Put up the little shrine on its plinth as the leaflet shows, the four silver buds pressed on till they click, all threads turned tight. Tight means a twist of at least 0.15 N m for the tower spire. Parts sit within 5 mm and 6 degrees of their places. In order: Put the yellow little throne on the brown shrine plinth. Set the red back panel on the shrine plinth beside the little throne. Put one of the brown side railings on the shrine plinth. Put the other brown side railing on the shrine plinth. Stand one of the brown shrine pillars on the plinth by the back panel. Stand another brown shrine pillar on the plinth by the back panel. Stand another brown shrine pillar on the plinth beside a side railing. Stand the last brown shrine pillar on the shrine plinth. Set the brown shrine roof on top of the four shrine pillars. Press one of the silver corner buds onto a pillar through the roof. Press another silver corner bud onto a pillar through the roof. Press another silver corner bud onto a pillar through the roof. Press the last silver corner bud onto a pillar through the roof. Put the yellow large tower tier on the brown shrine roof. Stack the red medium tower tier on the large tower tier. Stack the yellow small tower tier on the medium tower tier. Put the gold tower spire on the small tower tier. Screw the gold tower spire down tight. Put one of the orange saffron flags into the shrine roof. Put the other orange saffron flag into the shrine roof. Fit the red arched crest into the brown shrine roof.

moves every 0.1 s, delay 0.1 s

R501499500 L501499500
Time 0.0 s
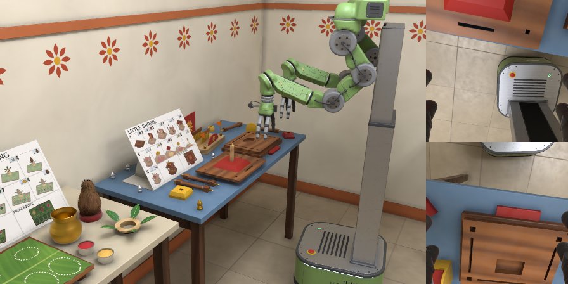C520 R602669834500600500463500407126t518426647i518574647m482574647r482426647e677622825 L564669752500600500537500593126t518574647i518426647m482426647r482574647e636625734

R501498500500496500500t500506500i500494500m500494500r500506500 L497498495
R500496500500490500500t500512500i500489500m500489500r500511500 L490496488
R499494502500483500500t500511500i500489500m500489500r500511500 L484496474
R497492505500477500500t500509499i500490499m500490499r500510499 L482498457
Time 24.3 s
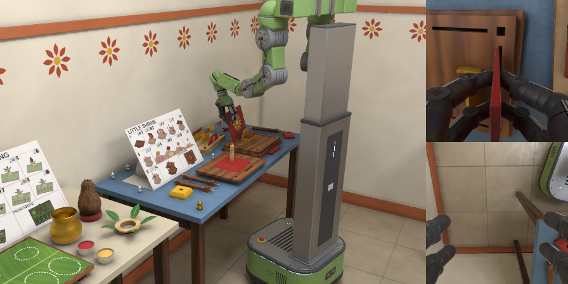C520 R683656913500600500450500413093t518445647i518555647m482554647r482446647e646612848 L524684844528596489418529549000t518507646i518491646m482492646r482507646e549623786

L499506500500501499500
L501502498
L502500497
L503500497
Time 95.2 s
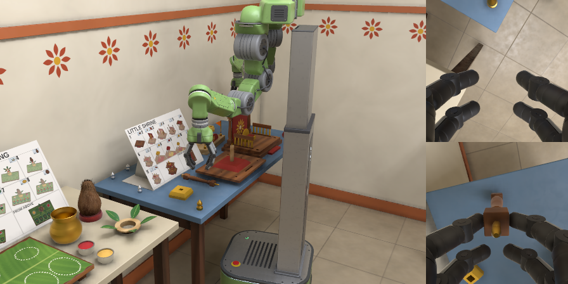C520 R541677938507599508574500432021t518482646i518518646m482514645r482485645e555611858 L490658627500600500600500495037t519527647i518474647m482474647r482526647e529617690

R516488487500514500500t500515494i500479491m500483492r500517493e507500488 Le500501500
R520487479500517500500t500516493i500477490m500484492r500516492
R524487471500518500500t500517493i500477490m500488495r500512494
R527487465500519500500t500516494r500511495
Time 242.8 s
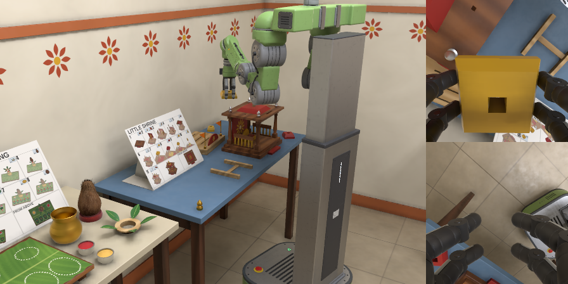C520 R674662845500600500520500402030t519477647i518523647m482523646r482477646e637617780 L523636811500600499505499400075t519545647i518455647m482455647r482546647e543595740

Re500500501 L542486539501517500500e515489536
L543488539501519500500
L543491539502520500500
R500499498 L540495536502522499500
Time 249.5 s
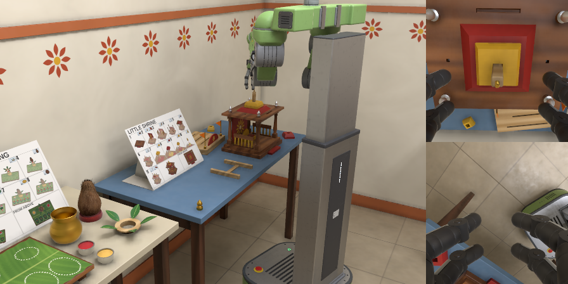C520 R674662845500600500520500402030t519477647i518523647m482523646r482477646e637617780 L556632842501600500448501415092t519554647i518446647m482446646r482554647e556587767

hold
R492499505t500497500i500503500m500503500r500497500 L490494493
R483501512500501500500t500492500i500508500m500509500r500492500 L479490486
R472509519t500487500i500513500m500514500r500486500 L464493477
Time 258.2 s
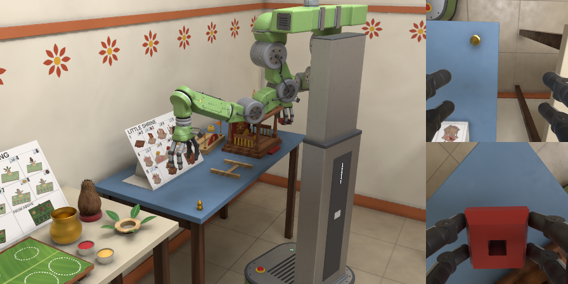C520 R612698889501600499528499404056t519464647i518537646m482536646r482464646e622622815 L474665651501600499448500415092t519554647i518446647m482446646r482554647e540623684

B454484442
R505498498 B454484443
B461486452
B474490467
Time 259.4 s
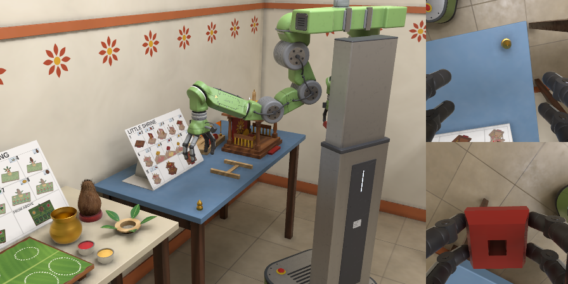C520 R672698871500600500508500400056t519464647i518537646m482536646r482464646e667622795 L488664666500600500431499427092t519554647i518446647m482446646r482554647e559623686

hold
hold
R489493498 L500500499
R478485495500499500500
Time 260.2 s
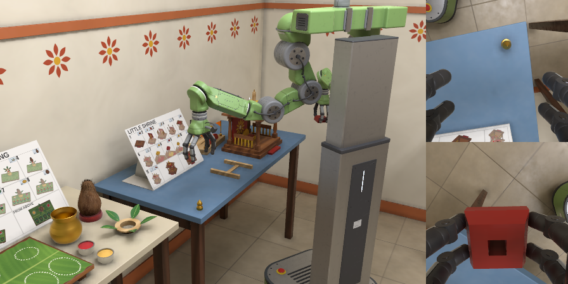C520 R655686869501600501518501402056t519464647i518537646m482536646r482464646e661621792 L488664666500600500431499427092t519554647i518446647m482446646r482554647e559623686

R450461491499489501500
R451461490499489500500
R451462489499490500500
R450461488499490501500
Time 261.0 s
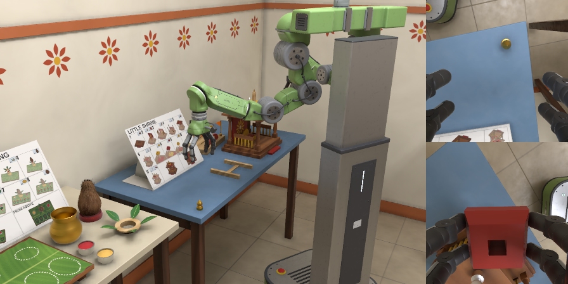C520 R611654859501600500548500412056t519464647i518537646m482536646r482464646e643607790 L487664667500600499431500427092t519554647i518446647m482446646r482554647e559623686

R450467485499490501500
R449468484499489500500
R447470484500489500500
R446472484500488501500
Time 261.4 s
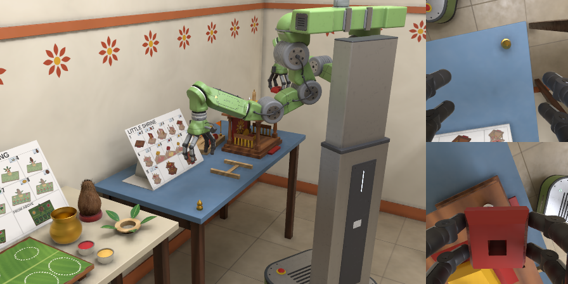C520 R588640852501600500561499421056t519464647i518537646m482536646r482464646e632597790 L487664667500600499431500427092t519554647i518446647m482446646r482554647e559623686

R446476483500487501500
R446480483500485501500
R452488485500482501500
R462496488500481501500
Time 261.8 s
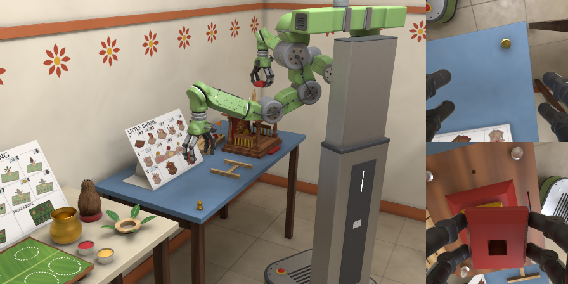C520 R564630845501600500577499436056t519464647i518537646m482536646r482464646e618586791 L487664666500600500431500427092t519554647i518446647m482446646r482554647e559623686

R479506493500486501500
R495512498
R502510500501498502500
hold
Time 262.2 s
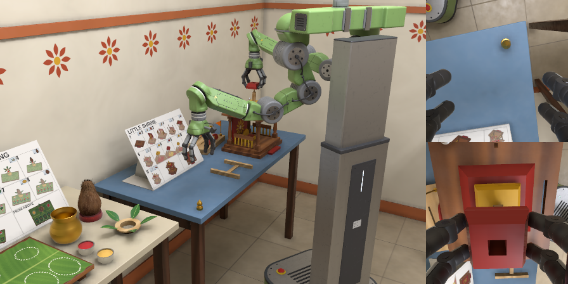C520 R555633842501600500586499449056t519464647i518537646m482536646r482464646e611584791 L487664666500600500431500427092t519554647i518446647m482446646r482554647e559623686

hold
hold
R501500499
hold
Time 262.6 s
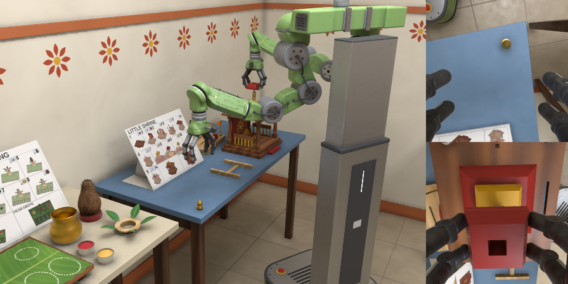C520 R556634843500600500586500450056t519464647i518537646m482536646r482464646e611585790 L487664666500600500431500427092t519554647i518446647m482446646r482554647e559623686

R503500499
hold
hold
hold
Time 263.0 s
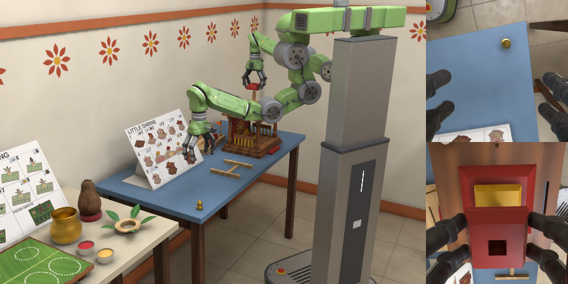C520 R556634842500600500586500450056t519464647i518537646m482536646r482464646e612586790 L487664666500600500431500427092t519554647i518446647m482446646r482554647e559623686

R502499499
hold
R503503500
R503509500500501502500
R503512500
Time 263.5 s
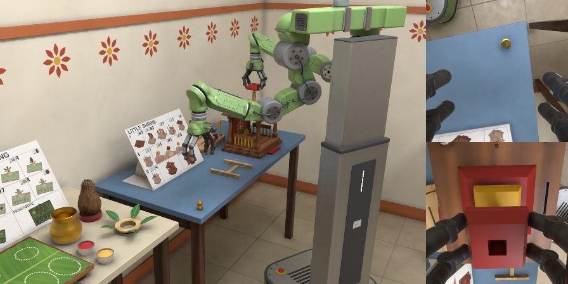C520 R556635843499600500586501449056t519464647i518537646m482536646r482464646e612586790 L487664666500600500431500427092t519554647i518446647m482446646r482554647e559623686

R503510500501500502500
R502508499501500501500
R502507499
R501505499
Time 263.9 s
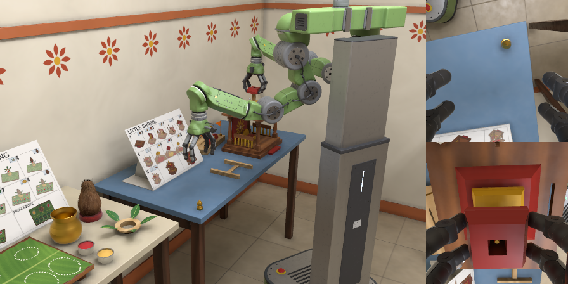C520 R556640843497600501586503449056t519464647i518537646m482536646r482464646e613591789 L487664666500600500431500427092t519554647i518446647m482446646r482554647e559623686

R501502500
hold
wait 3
R502499499
hold
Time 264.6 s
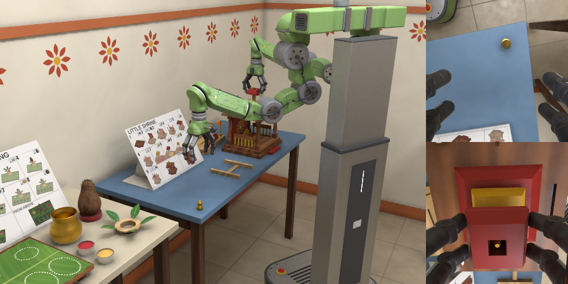C520 R556641843497600501586503449056t519464647i518537646m482536646r482464646e613592790 L487664666500600500431500427092t519554647i518446647m482446646r482554647e559623686

hold
R502498500
hold
hold
R502513499
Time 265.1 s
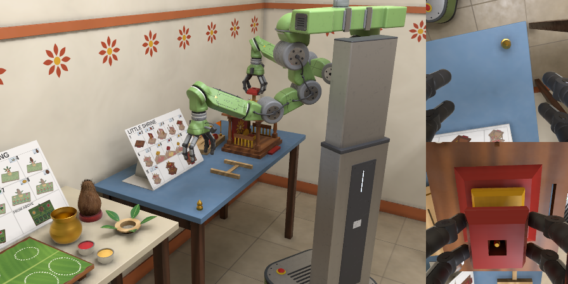C520 R556641843497600501586503449056t519464647i518537646m482536646r482464646e613592789 L487664666500600500431500427092t519554647i518446647m482446646r482554647e559623686

R502526499
R501527499
R501519500
R502510499
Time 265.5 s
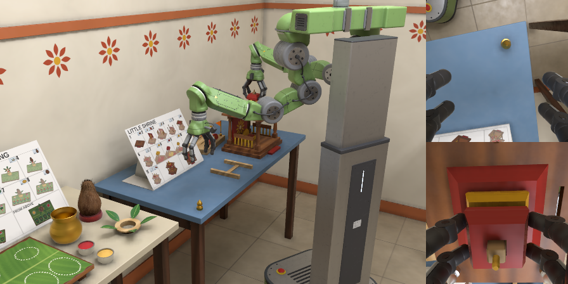C520 R556649843498600501586502449056t519464647i518537646m482536646r482464646e613597789 L487664666500600500431500427092t519554647i518446647m482446646r482554647e559623686

R502503499
hold
hold
Rt500511498i500482497m500482497r500518497
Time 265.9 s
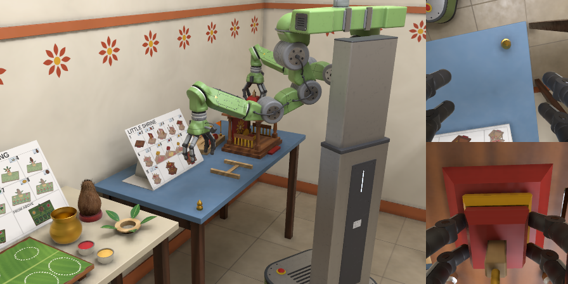C520 R556652843498600501586503449056t519464647i518537646m482536646r482464646e614598789 L487664666500600500431500427092t519554647i518446647m482446646r482554647e559623686

Rt500504499i500494499m500494499r500506499
Rt500499500i500501500m500501500r500499500
Rt500499500i500501500m500501500r500499500
Rt500499500i500502500m500502500r500499500
Rt500498500i500502500m500502500r500498500
Rt500494500i500506500m500506500r500495500
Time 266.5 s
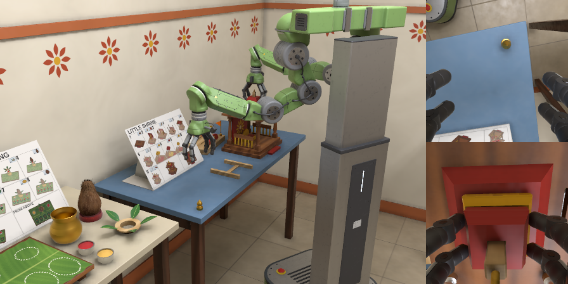C520 R556652843498600501586503449061t519462647i518539646m482539646r482462647e614599789 L487664666500600500431500427092t519554647i518446647m482446646r482554647e559623686

Rt500493500i500506500m500506500r500493500
Rr500495500
hold
hold
hold
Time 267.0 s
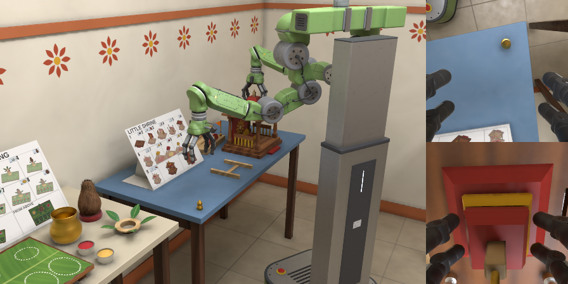C520 R556652843497600501586503449074t519455647i518545646m482545646r482456647e614599789 L487664666500600500431500427092t519554647i518446647m482446646r482554647e559623686

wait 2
R502497500
R502489500
R501479499
R501468499
R502462499
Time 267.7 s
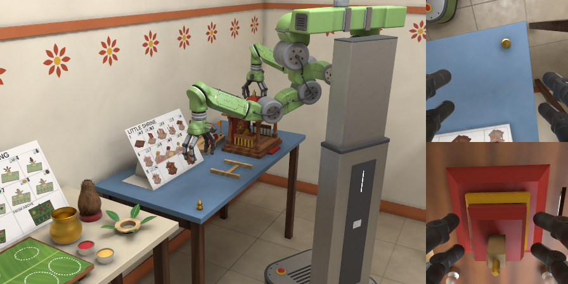C520 R556648843497600501586503449074t519455647i518545646m482545646r482456647e614596789 L487664666500600500431500427092t519554647i518446647m482446646r482554647e559623686

R502463500
R502468500
R502481499
R501493499
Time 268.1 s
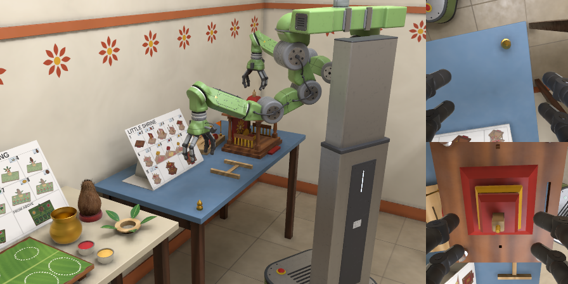C520 R556632843497600501586503449074t519455647i518545646m482545646r482455647e613587790 L487664666500600500431500427092t519554647i518446647m482446646r482554647e559623686

hold
hold
R503489499t500503500i500497500m500497500r500503500
R504477498t500505500i500495500m500495500r500505500
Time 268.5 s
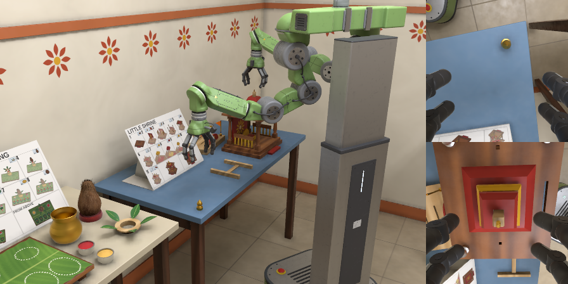C520 R556631843497600501586503449074t519455647i518545646m482545646r482455647e613586790 L487664666500600500431500427092t519554647i518446647m482446646r482554647e559623686

R509465495t500505500i500495500m500495500r500505500
R517459493t500505500i500495500m500495500r500505500e507480498
R530463491t500501500i500499500m500499500r500501500e516487494
R542475491499502500500t500505499i500492499m500492499r500508499e525492490 Le500500500
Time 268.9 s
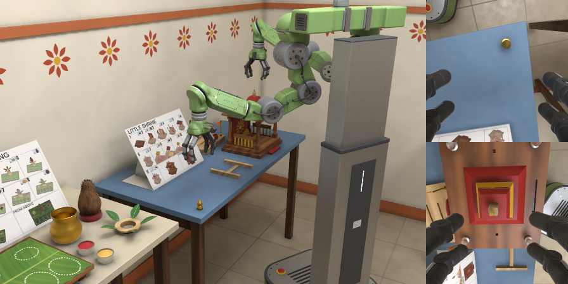C520 R560617841497600502586503449064t519460647i518540646m482540646r482460647e615579789 L487664666500600500431500427092t519554647i518446647m482446646r482554647e559623686

R549493494499511499500t500502500i500498500m500498500r500502500
R550508498499521499500t500505500i500493500m500493500r500507500
R549520501498525499500t500500501i500501501m500501501r500499501
R548527504498525498500
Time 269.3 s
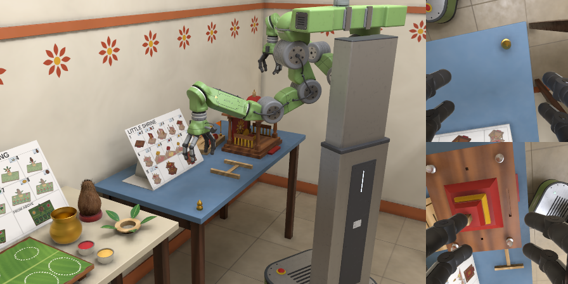C520 R579613839497600502576504436056t519464646i518535646m482535646r482465646e627580784 L488664666500600500431500427092t519554647i518446647m482446646r482554647e559623686

R545531506499523498500r500497500
R541531507499521499500i500501500
R532527506499517499500
R523520504499512499500
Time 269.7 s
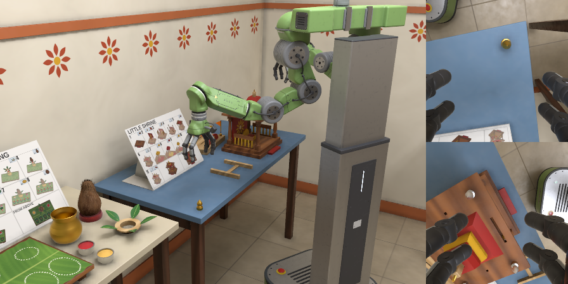C520 R597625842498600502550503413057t519463647i518536647m482536647r482464647e638592781 L487664666500600500431500427092t519554647i518446647m482446646r482554647e559623686

R512511502
R505504501
hold
R501499499
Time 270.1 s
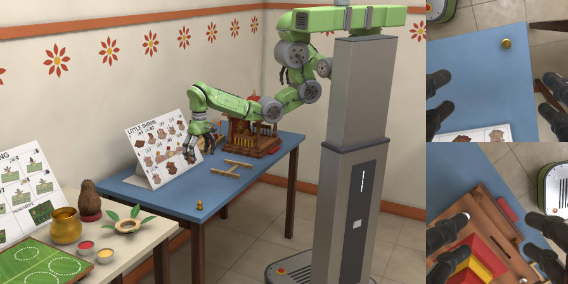C520 R603631843499600501541502409057t519463647i518536647m482536647r482463647e641597781 L487664667500600500431500427092t519554647i518446647m482446646r482554647e559623686

hold
B504499503
B511498509
B519497515
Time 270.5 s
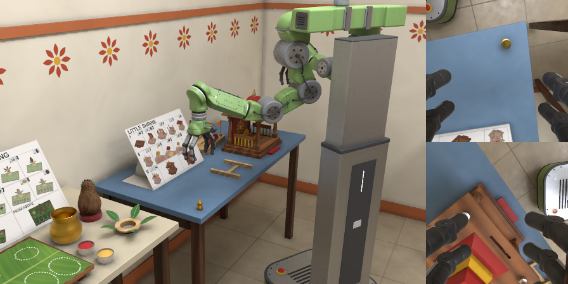C520 R603630843499600501541502409057t519463647i518536647m482536647r482463647e640597781 L487664666500600500431500427092t519554647i518446647m482446646r482554647e559623686

B526496521
B533495526
B540494531
B545493536
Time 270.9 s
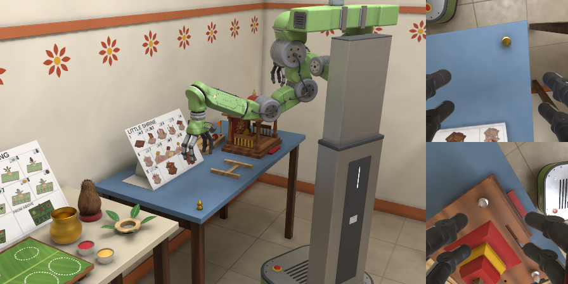C520 R590630851499600501547502411057t519463647i518536647m482536647r482463647e631597792 L486664668500600500436500423092t519554647i518446647m482446646r482554647e556623692

B549493540
B553493542
B556492544
B557492546
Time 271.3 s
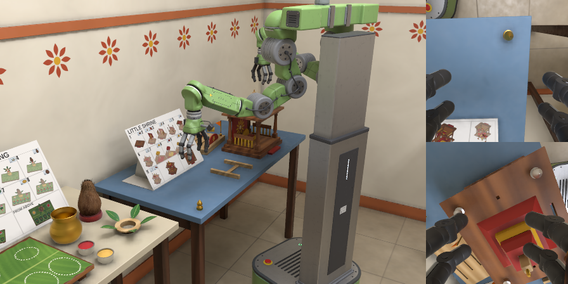C520 R564631865499600501557502418057t519463647i518536647m482536647r482463647e611597811 L482664671500600500445500416092t519554647i518446647m482446646r482554647e548623702

B557492546
B557492545
B555492543
B552493542
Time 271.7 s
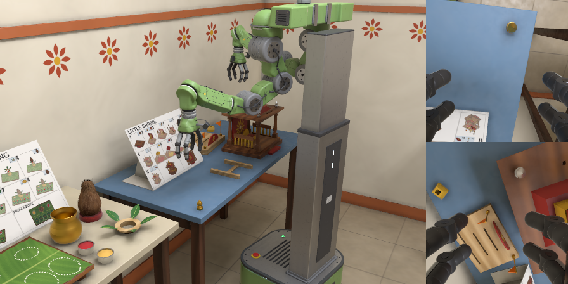C520 R531631878499600501567501426057t519463647i518536647m482536647r482463647e586597830 L476664674500600499458500409092t519554647i518446647m482446646r482554647e538623714

B548494539
B543494535
B537494529
B531495524
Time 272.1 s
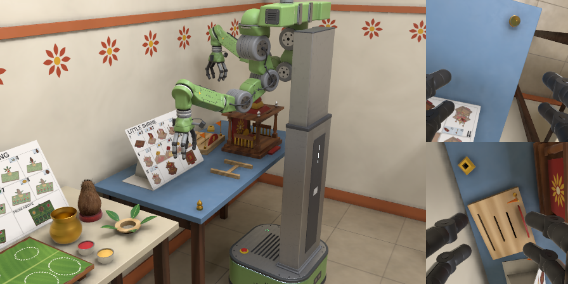C520 R501631884499600501576501435057t519463647i518536647m482536647r482463647e562596843 L472664675500600499469500405092t519554647i518446647m482446646r482554647e529623722

B524496519
B516497514
B509498508
hold
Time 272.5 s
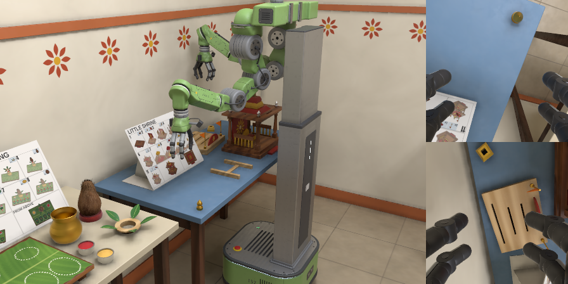C520 R486631886499600501580501440057t519463647i518536647m482536647r482463647e549596849 L469664675500600499475500403092t519554647i518446647m482446646r482554647e523623726

hold
hold
hold
hold
